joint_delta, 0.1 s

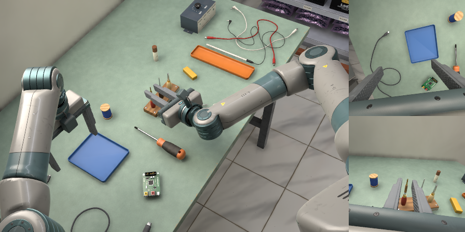R joints 60 54 -87 116 -11 -73 96, 732 -333 107, 94 -18 -28, -19 -98 0, 26. L joints 90 3 -81 55 84 -98 52, 734 -18 177, 0 0 -100, 0 -100 0, 128. Torso joints 678. Camera 133 236 1056, 41 -45 -80, -79 -61 -6

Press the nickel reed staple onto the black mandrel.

L500500500501500500500500
